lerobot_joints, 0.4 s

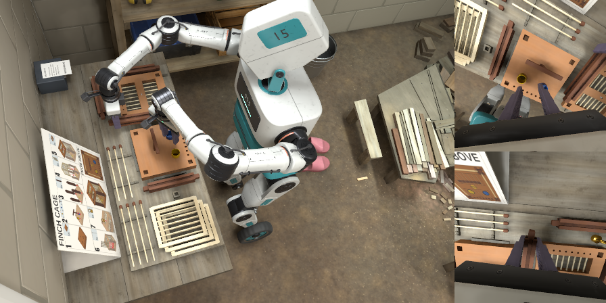R joints 95 26 -97 63 -82 87 -139, 586 -187 942, -1 3 -100, -7 -100 -3, 30. L joints 112 5 -105 85 -61 81 -72, 410 -36 1001, -10 -2 -99, 56 -83 -4, 42. Torso joints 363. Base. Camera 612 706 2328, -26 -41 -87, -94 32 12
{"right_j1.pos": 95.2, "right_j2.pos": 25.9, "right_j3.pos": -97.3, "right_j4.pos": 63.1, "right_j5.pos": -81.8, "right_j6.pos": 87.1, "right_j7.pos": -139.5, "right_grip.pos": 23, "left_j1.pos": 112.1, "left_j2.pos": 5.2, "left_j3.pos": -104.6, "left_j4.pos": 84.6, "left_j5.pos": -60.7, "left_j6.pos": 81.2, "left_j7.pos": -72.3, "left_grip.pos": 33, "t1.pos": 362.8, "forward.pos": 0.0, "left.pos": 0.0, "turn_left.pos": 0.0}

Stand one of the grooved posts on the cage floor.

{"right_j1.pos": 95.9, "right_j2.pos": 29.0, "right_j3.pos": -94.6, "right_j4.pos": 62.4, "right_j5.pos": -76.1, "right_j6.pos": 89.6, "right_j7.pos": -126.7, "right_grip.pos": 0, "left_j1.pos": 108.8, "left_j2.pos": 11.7, "left_j3.pos": -103.6, "left_j4.pos": 74.2, "left_j5.pos": -59.9, "left_j6.pos": 91.1, "left_j7.pos": -101.8, "left_grip.pos": 33, "t1.pos": 361.7, "forward.pos": -0.2, "left.pos": -0.1, "turn_left.pos": 0.0}
